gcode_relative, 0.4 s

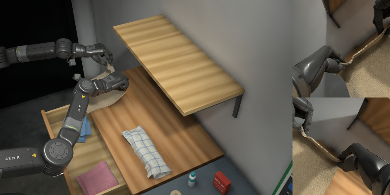R 728 82 860, 55 13 -83, 80 21 56, 0, tips 15 36 125, 24 51 126, 7 51 126, -10 43 56, -22 42 51. L 738 269 858, 55 -14 -83, -80 20 -56, 0, tips 16 -37 125, 24 -51 126, 2 -48 126, -10 -43 56, -22 -42 51. Base. Camera 348 -911 1771, 32 66 -68, 89 -45 -1

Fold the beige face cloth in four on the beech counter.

T1 G91 G1 X-7.5 Y0.9 Z7.9 A0.4 B-0.2 C0.0 S0.0
T2 G91 G1 X-6.4 Y0.5 Z8.6
